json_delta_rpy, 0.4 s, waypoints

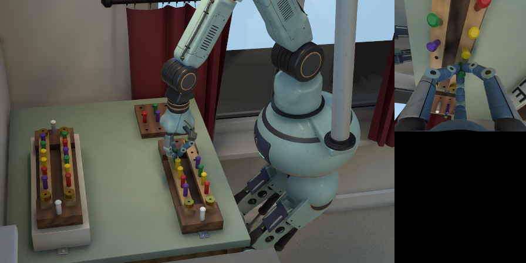R 357 144 89, 0 0 -100, 96 -26 0, 6, tips 0 -9 146, 10 6 146, -11 6 146. Base. Camera 659 1476 1155, -21 -78 -59, -97 22 5

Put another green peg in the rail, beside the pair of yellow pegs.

{"arm": {"position": {"x": -0.1, "y": 0.1, "z": -10.8}, "grip": 0.00, "thumb": {"thumb_x": 0.0, "thumb_y": 12.7, "thumb_z": -6.9}, "index": {"index_x": -16.2, "index_y": -9.7, "index_z": -9.9}, "middle": {"middle_x": 16.7, "middle_y": -8.2, "middle_z": -10.5}}, "base": {"forward": -0.2, "left": 0.0, "turn_left": 0.0}}
